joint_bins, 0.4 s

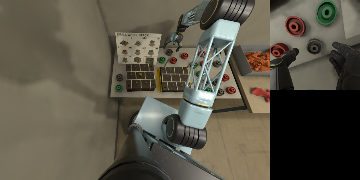R joints -13 56 4 76 -4 48 -72, 839 222 95, 0 1 -100, -1 100 1, 108, tips 0 -67 176, 30 65 178, 0 65 178, -30 65 178. Torso joints 581. Base. Camera -12 228 884, 29 15 -95, 45 -89 0

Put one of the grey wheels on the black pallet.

128 129 128 127 128 128 128 182 128 128 128 128 128 128 128 128 128 128 128 128 121 128 128 128
